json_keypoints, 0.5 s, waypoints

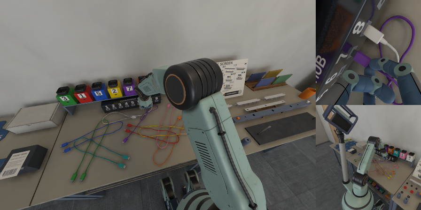R 584 158 49, 35 -3 -94, -94 -3 -35, 15, tips 0 28 102, 8 6 145, -7 6 145. Base. Camera 59 192 644, 64 -16 -75, -24 -97 0
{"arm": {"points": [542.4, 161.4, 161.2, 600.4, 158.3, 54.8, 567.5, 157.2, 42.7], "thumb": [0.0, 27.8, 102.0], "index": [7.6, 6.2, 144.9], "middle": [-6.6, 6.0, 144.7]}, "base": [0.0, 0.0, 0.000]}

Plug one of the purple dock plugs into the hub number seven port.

{"arm": {"points": [557.5, 161.2, 163.0, 611.9, 158.2, 55.3, 587.7, 157.4, 46.2], "thumb": [0.0, 27.9, 101.5], "index": [-3.4, 0.1, 137.5], "middle": [4.4, -0.5, 137.7]}}
